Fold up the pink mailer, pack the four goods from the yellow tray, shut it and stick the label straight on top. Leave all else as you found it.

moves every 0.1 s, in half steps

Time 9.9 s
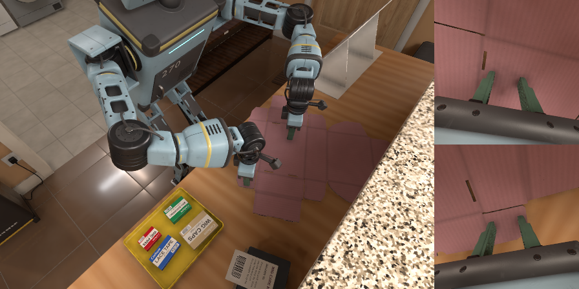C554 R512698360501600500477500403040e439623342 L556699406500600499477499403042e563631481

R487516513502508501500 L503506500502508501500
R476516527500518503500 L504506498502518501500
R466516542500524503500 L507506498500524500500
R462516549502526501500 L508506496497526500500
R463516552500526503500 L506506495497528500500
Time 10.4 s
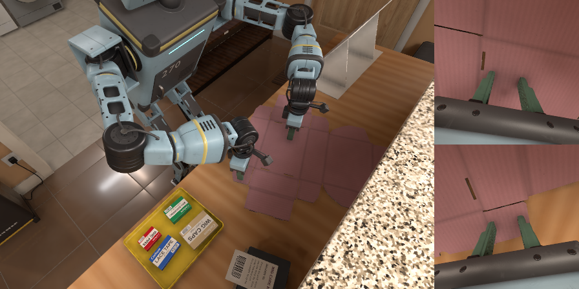C554 R507698366501600500463500407040e436623340 L557699406500600500464500407042e563631481

R463516552500528503500e494500498 L505506496500528500500
R465516552503528502500e500498500 L506506495500528500500
R469516554502528504500e504504501 L505506494497530500500
R471516554502526504500 L505506494497528500500
R476516547503522502500 L504506495500522500500
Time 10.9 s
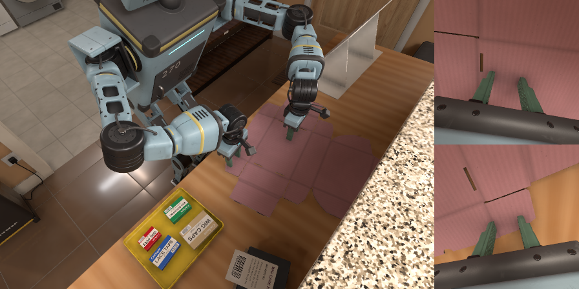C554 R500698378501600499441500420039e436622340 L557699405500600500441500419042e563631480

R484516531 L504506495500514500500
R492512514502504501500 L502508497
R494492508 L503512500
R492470501504500501500 L503520500
R485452481510500493500 L502526501
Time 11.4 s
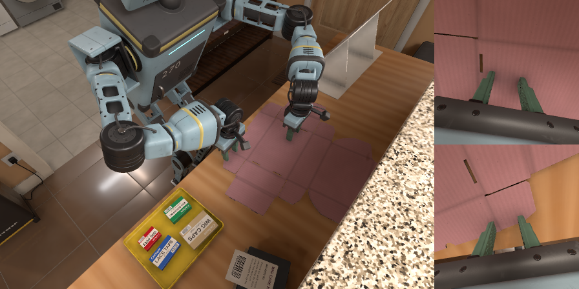C554 R497697384501600500435501424040e435621340 L558699404500600500435500424042e563631479

R474456468517500488500 L502530501
R481474475513500490500 L502532501
hold
hold
hold
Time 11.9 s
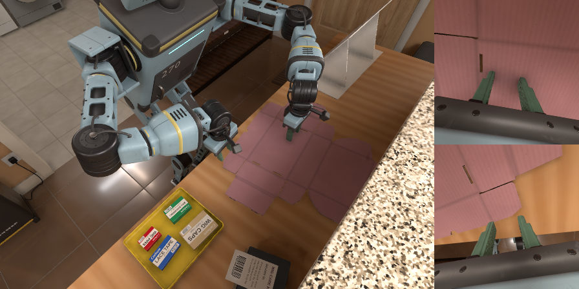C554 R493689379508599509435512425040e423620336 L558699404501600500435501424042e562631479

hold
R502502497
R504502495
R506504495
R506504495
hold
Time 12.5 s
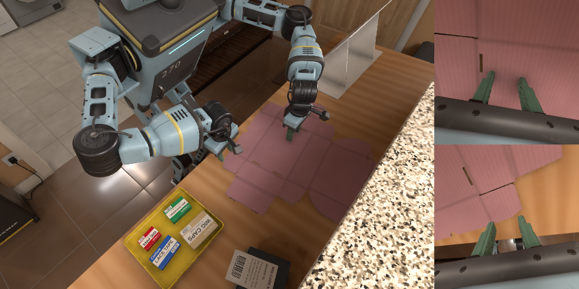C554 R493689379508599509435511425040e423620336 L558699404501600500435501424042e562631479

hold
R531520486491486508500
R554536476482474514500e579498523
R541542483487480510500
R516540492 L503530500
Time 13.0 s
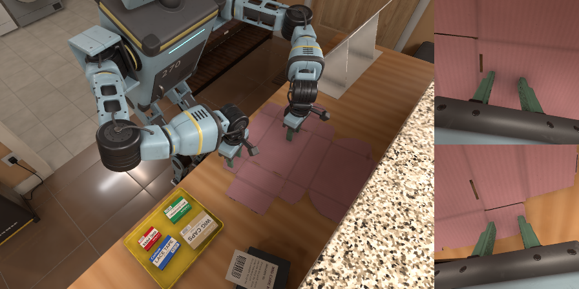C554 R500696376500600501445501417040e434620340 L558699404500600500435501424042e562631479

R502538497 L503518500
R502532497 L503508500
R502526497 L503506500
R501526498500502500500 L501506498
R497526508500506500500
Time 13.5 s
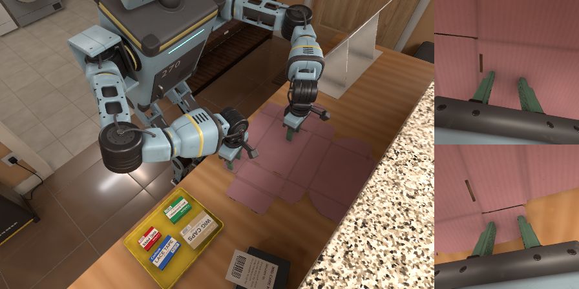C554 R500698376500600500445500417040e435623340 L558699404500600500435500424042e562631479

R494526518500512500500
R488526531502516501500
R485526539503516502500
R484526538503512502500
R484526533502510501500
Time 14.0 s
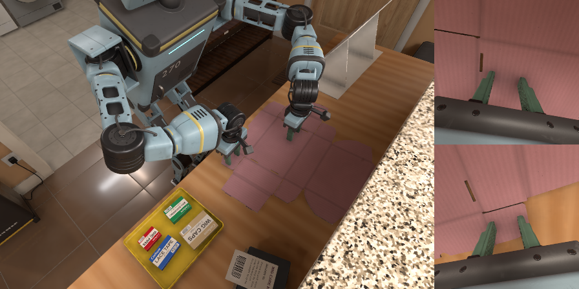C554 R499698381502600499435500424040e435623340 L558699404500600500435500424042e563631479

hold
R491522515
R493500512e506492502 L500514500
R490474510506500502500 L500522500
R484452485510500493500 L500530500
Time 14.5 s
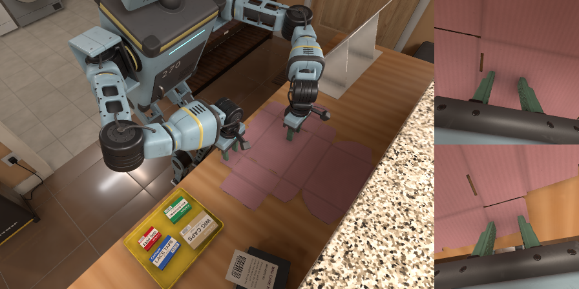C554 R497694383502600501434502425040e436621340 L558699404501600500434500424042e563631479

R473450466517500485500 L499536502
R481472473513500490500 L499538502
R496492489505500496500
hold
hold
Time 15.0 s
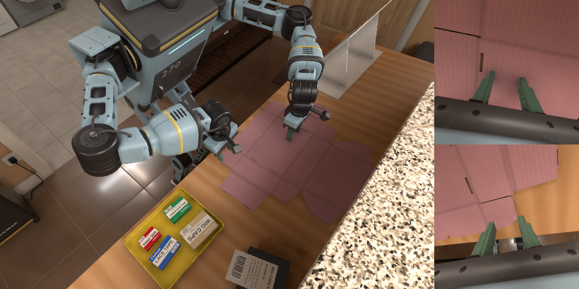C554 R493689379508599508435512425040e423620336 L558699404501600500434501424042e562631479

R510534487500494503500
R514562478500490503500
R512556484
R510532497500498500500
R511516506
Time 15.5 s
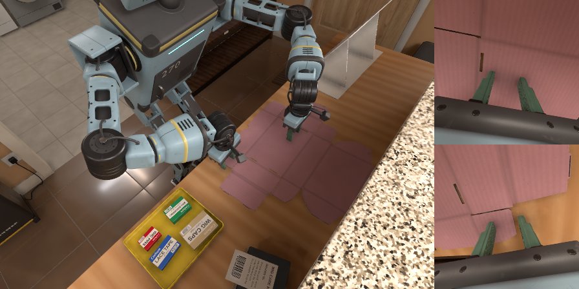C554 R495698377506599508438510422041e425625337 L558699404501600500434501424042e562631479

R513514510e515500504
R516512512
R518508516
R516506515
R511504509
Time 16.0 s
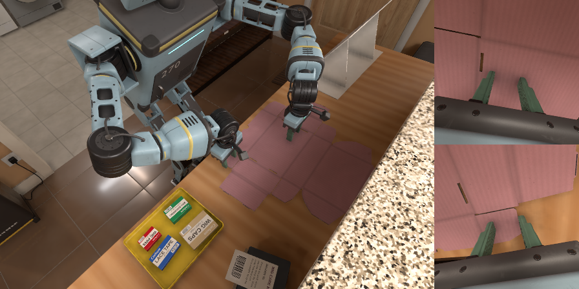C554 R496698378505600507438508422042e429624338 L558699404501600500434501424042e562631479

R510500507
R510496507
R511486509
R514474511505500496500
R519462517
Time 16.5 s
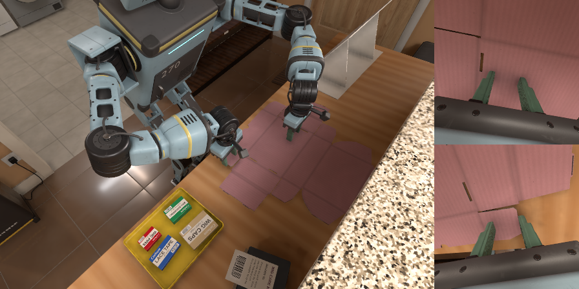C554 R496694379505600508437509423043e428623338 L558699404501600500434501425042e563631479

R525454524506500495500
R534452534
R541460542e536478512
R548472549506498495507e545484517
R551488555e547496518
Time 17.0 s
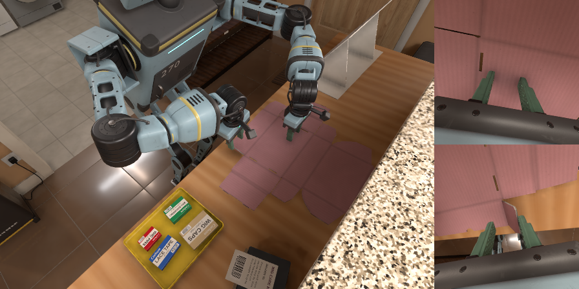C554 R502682386506599509437510423042e435616340 L558699404501600500434501425043e562631479

R551508555508498493500e550512521
R549526551508498493500e545520520
R541544542506498495500e541528519
R532556530505500496500e531534516
R522568517505500496500e521538511
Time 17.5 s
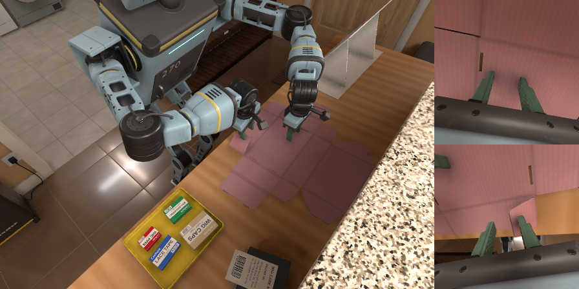C554 R513686399509599513438516423040e447620346 L558699404501600500434501425043e562631479

R521552519506500495500
R513546513505500496500
R511538506
R504524501501500498500
R504508495
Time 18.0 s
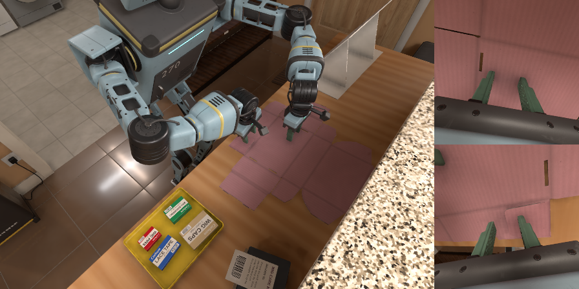C554 R515695403512598516439520424040e449626347 L558699404501600500434501425043e562631479

R507482478
R513454454
R523456427
R532476409e480488490
R537494400e491496495
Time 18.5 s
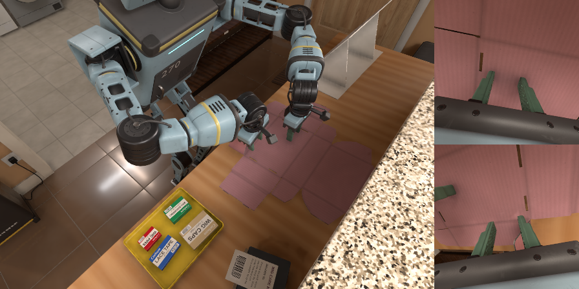C554 R520687389512598516439520424040e445622345 L558699404501600500434501425043e562631479

R538498398e498500499
R537504400499500502500e508504503
R538504398495500504500
R538508401494500505500
R538510401494500505500
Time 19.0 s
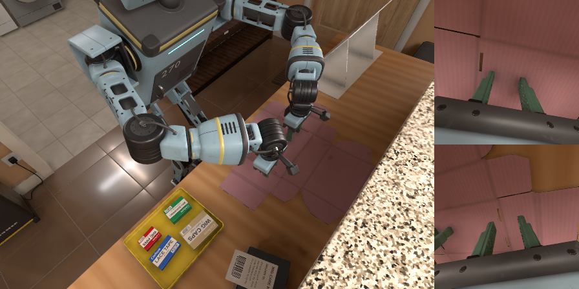C554 R531688359510599514438517423040e448623346 L558699404501600500434501425043e562631479

R536510401492500507500
R535510408492500507500
R525508441
R511504479497500500500
hold
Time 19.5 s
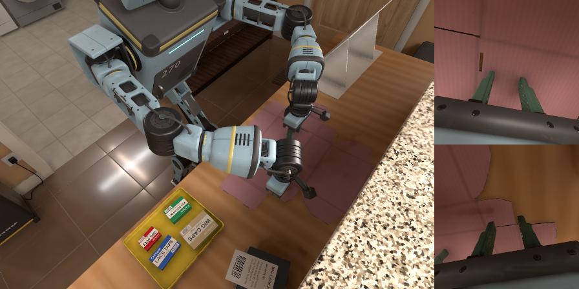C554 R536689344506599510438512422040e458626353 L558699404501600500434501425043e562631479

hold
hold
hold
R504506498
hold
hold
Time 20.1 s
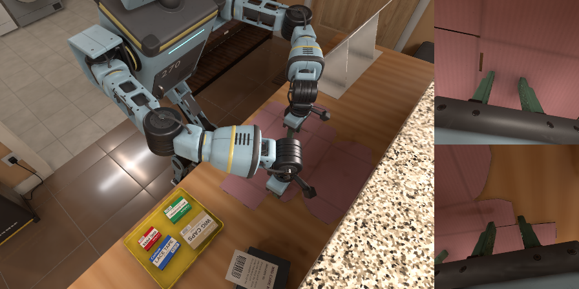C554 R536689344507599509438511422040e458626353 L558699404501600500434501425043e562631479

hold
R504534498
R504562498500502500500e505524506
R506558499
R507534500
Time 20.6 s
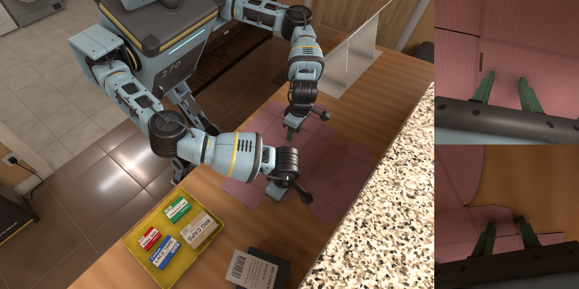C554 R537698344507599509437511423040e459630354 L558699404501600500434501425043e562631479

R508518506
R510514510
R515514514
R517510518
R515508517
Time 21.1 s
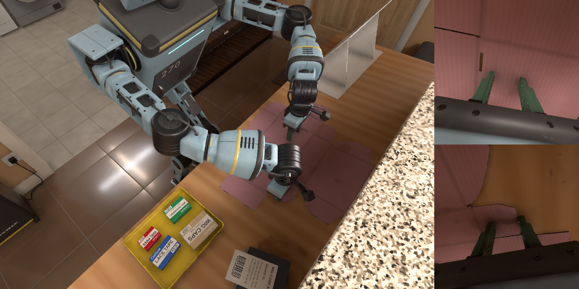C554 R538698345506600508437510423041e461630356 L558699404501600500434501425043e562631479

R511506509
R510502507
R511498509
R511488509
R513476513
R518462519
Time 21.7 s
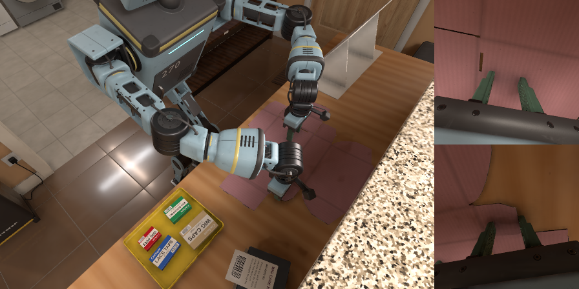C554 R538696346506600508437510423042e461629356 L558699404501600500434501425043e563631479

R525456527504498495500
R532456537
R540462546505500496500
R547476554507500498500
R549492558508498496500e534494534
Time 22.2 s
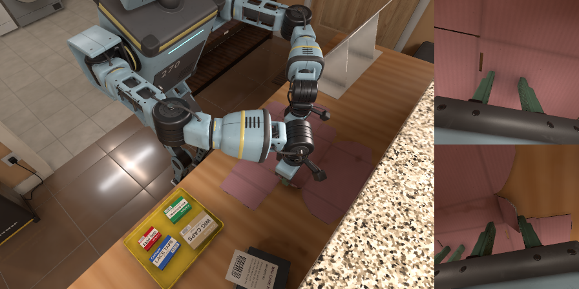C554 R543683352507599508437510423042e465623359 L558699404501600500435501424043e562631479

R549510558
R545530553506500495500
R540546546508500496500
R533560536507500498500
R521570521507500498500
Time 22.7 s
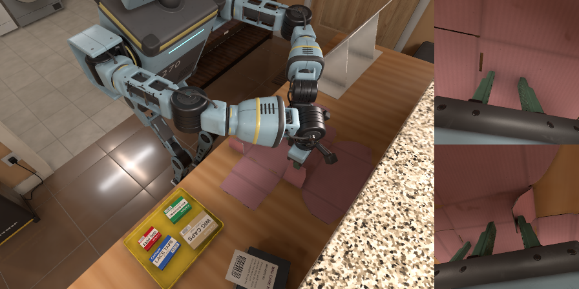C554 R555687367510599513438516423040e474626370 L558699404501600500435501424043e562631479

R521552516506500495500
R513546510504500495500
R510540507
R506526502
R506516499
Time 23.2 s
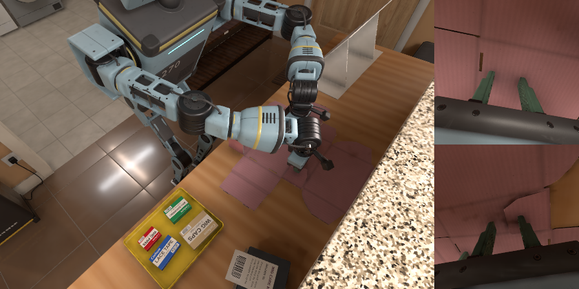C554 R557695370513598515438520424040e475631374 L558699404501600500435501424043e562631479

hold
R506516499503500500500
hold
hold
R492486501499500502500
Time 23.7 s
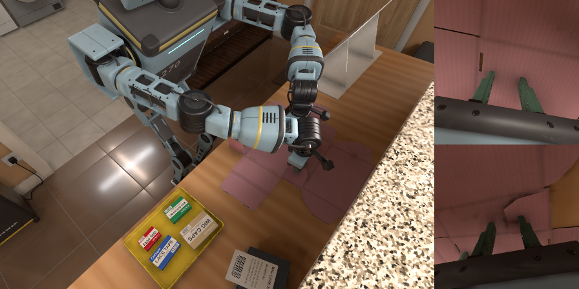C554 R557695370512598515438520424040e476632374 L558699404501600500435501424043e562631479

R472464504495500504500e465464440
R449474511491500508500e454462435
R430502525487500513503e454474445 L499532502
R424522530485500513500e461482455 L499502502
R425524528483500515500 L498468506
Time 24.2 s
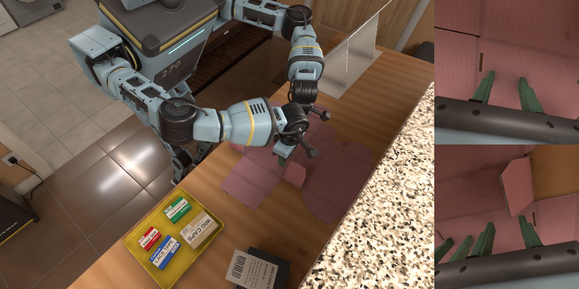C554 R542693375504600505437507422043e465624359 L558699404500600501434501424042e563631479

R450532519490500510500 L493456535495498504500
R480540510 L488468571494498505500
R496546505500500503500 L486488590495498506500
R503542500 L487490593494498505500
R503544500 L486494590495498506500
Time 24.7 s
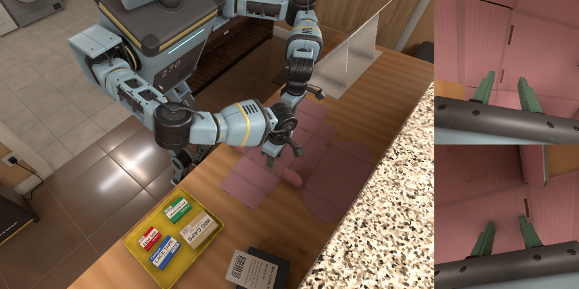C554 R535698377500600500437500422043e463626358 L554691422497600495436494424042e569627499

R503546500 L488496591495496506500e512490600
L490496588495496506500
L490494585496498505500
L494496554
L502500517500500503500
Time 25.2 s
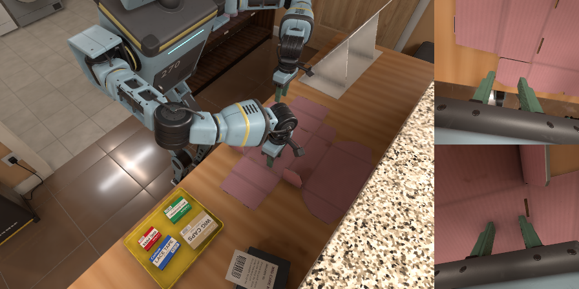C554 R535698377500600500437500422043e463626358 L550689444494599490438489422042e570626524

hold
hold
hold
hold
L506504495
L509506495
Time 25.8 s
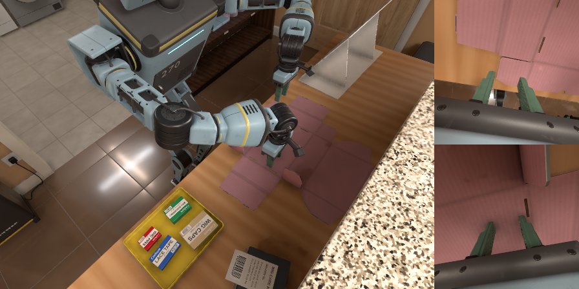C554 R535698377500600500437500422043e463626358 L550689445493599491438488422042e570626524

L509506495
hold
L506504495
L505504496
hold
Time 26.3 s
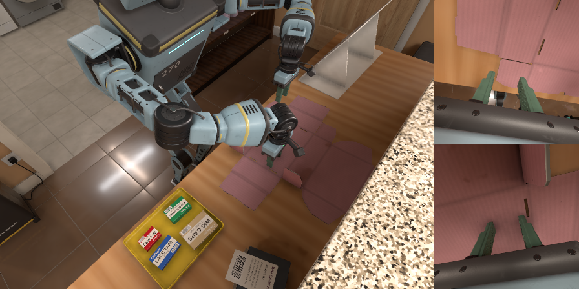C554 R535698377500600500437500422043e463626358 L551689444493599491438488422042e570626524

R503544500 L504518498
R503540500 L503546500
L501558498
L501546496
R503538500 L500528493
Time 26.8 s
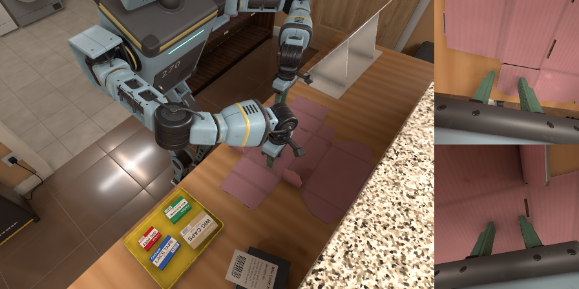C554 R535698377500600500437500422043e463626358 L550698445493599491438488422042e570631523

L497514490
L494512485499500502497
L491510483
L489506481
L494504485498500503500
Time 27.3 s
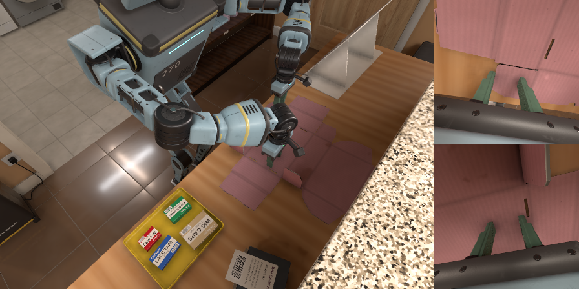C554 R535698377500600500437500422043e463626358 L549699443494600492438490422041e570631520

L496502489
L496498489
L494490488
L495480486
L492470484495500504500
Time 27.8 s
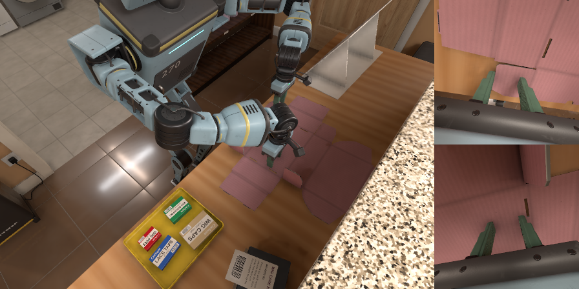C554 R535698377500600500437500422043e463626358 L549697443494600493438490422042e570630520

L487458477
L480454467e503476480
L472458458495502506500
L465466450
L460480444
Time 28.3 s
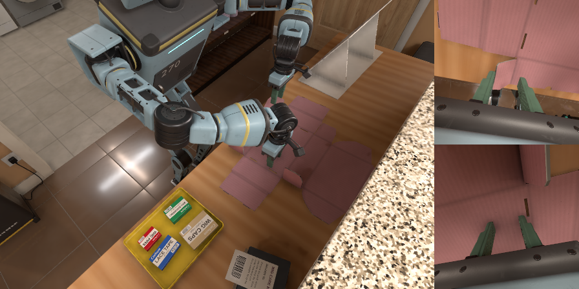C554 R535698377500600500437500422043e463626358 L544684437493599491438489422041e571624514

L457496441494500505500
L458514443492500507500
L462532448
L468546456495502506500
L477558465495500506500
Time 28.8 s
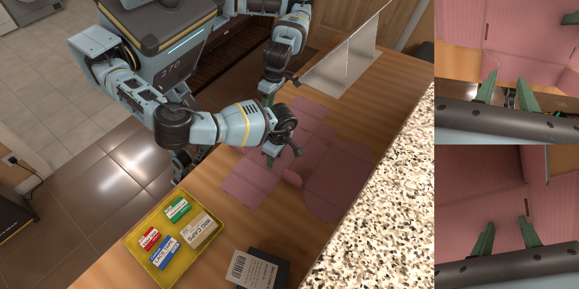C554 R535698377500600500437500422043e463626358 L533684423490599488438484423039e569626499

L485562473494500505500e495530484
L490550480495500504500
L495542486496500505500
L499532492
L501518496
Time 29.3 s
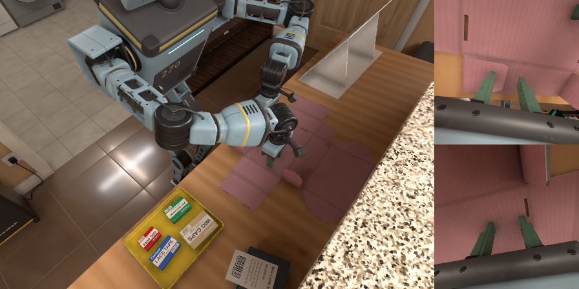C554 R535698377500600500437500422043e463626358 L530696419487598484439479423039e568633497

L506496502498500496500
L513466510496500489500
L528456539500500480485
L546480588513498467500
L547502599518496466485
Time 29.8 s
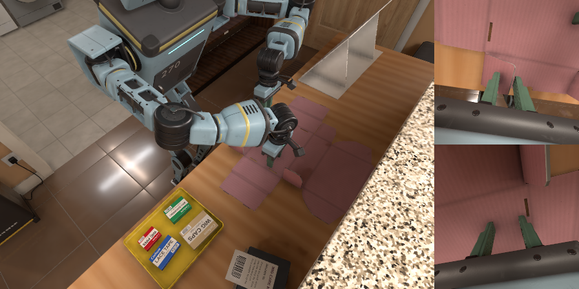C554 R535698377500600500437500422043e463626358 L535689429503599486437491423024e570627503

L529506555
hold
L504504498503500500500
L502502497503500500484
hold
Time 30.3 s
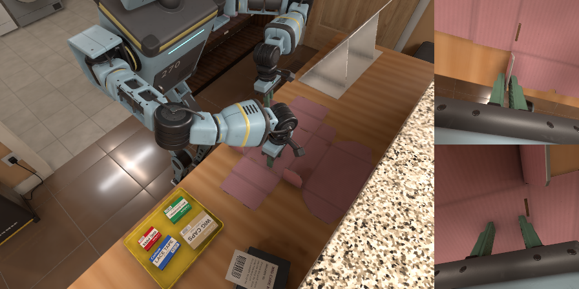C554 R535698377500600500437500422043e463626358 L538690436511599491438500422003e570626506

hold
hold
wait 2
L513494493502500504504e500486497
L522484484505500506500e499484492
L531478476508500509500e500484490
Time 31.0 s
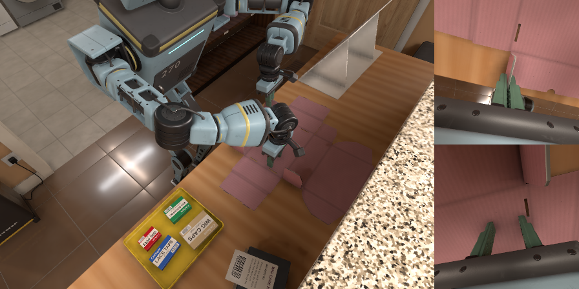C554 R536698377500600500437500423043e463626358 L539689436508599493437499422002e570624506

L533476470509498512500
L537480465509498512504
L540484460506498512500
L542494459506498512500
L542504459506496512500
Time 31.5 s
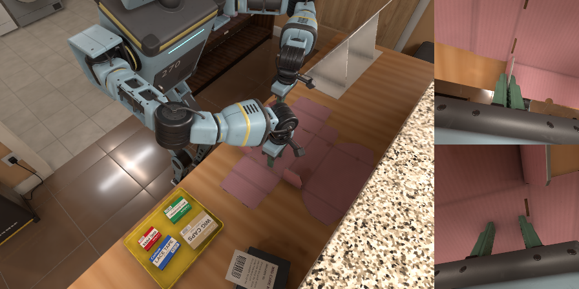C554 R536698377500600500435500424043e463626358 L548685429494600505437500423003e569623500

L542514459505496509500
L538524461504498508500
L533538467501498506500
L526548472
L516554479
